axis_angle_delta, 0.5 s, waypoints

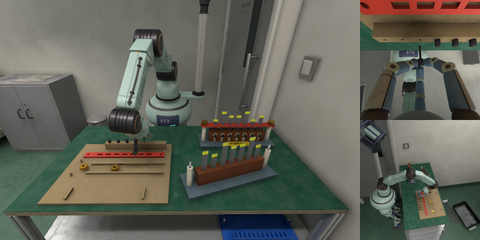R 409 -91 103, -78 0 -62, -32 -86 39, 10, tips 0 -13 146, 13 9 146, -9 6 145. Base. Camera 1039 66 493, -88 1 -47, 1 100 0

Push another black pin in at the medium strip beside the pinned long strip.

position: 0.9 3.1 0.7; rotation: 0.22 -0.96 0.14 10.7; gripper: 0.0; thumb: 0.0 0.3 -0.2; index: -0.4 -0.3 -0.2; middle: 0.0 0.0 0.0
